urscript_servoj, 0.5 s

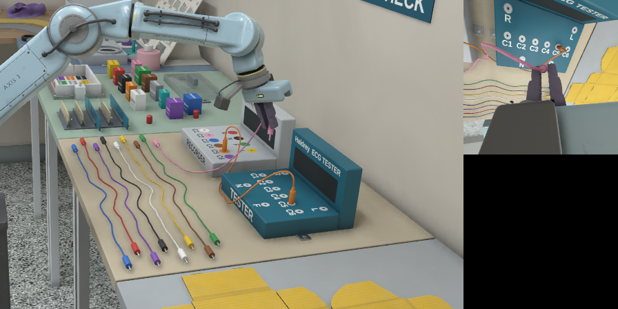R joints 83 43 -29 55 -4 75 -66, -30 -686 193, -14 -35 -93, -85 -43 29, 11. Torso joints 397. Base. Camera -1291 -114 659, 87 -34 -37, -34 -94 8
servoj([1.4538, 0.7560, -0.4990, 0.9646, -0.0689, 1.3073, -1.1485])
rq_move(217)
set_torso([0.397])
set_base([0.000, 0.000, 0.0000])

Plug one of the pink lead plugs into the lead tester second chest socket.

servoj([1.4045, 0.7550, -0.4927, 1.1642, 0.2756, 0.9182, -0.8595])
rq_move(255)
